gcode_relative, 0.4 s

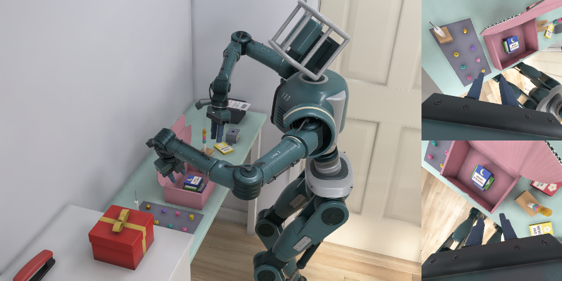R 376 -50 178, 6 24 -97, 58 -80 -16, 34. L 477 260 208, -10 -39 -92, -70 -62 34, 34. Base. Camera 203 1651 1222, 10 -85 -53, -99 -11 0

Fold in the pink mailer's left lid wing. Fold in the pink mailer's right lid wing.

T1 G91 G1 X25.3 Y-39.7 Z52.2 A3.3 B-8.9 C21.8 S34.1
T2 G91 G1 X49.0 Y-1.2 Z8.7 A-10.0 B-13.4 C-23.3 S34.4
